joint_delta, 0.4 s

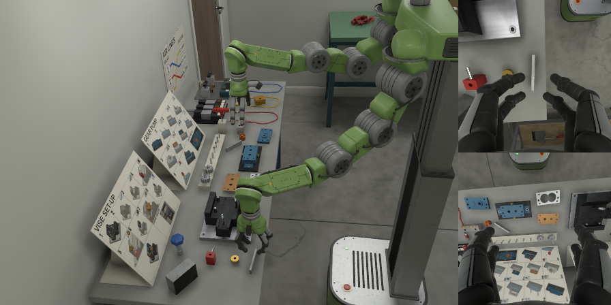R joints -23 53 42 14 126 139 60, 635 41 323, 0 0 -100, 0 100 0, 126, tips 18 -74 147, 18 74 147, -18 74 147, -18 -74 147. L joints 37 27 27 42 41 -121 1, 514 524 92, -1 -1 -100, -100 5 1, 40, tips 18 33 147, 18 -24 147, -18 -24 147, -18 23 147. Torso joints 827. Base. Camera 313 1469 1196, 21 -78 -59, -98 -21 -7

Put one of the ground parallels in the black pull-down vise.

R500501499499500500500500 L501512459494467564450465t500485497i500515495m500515495r500486495
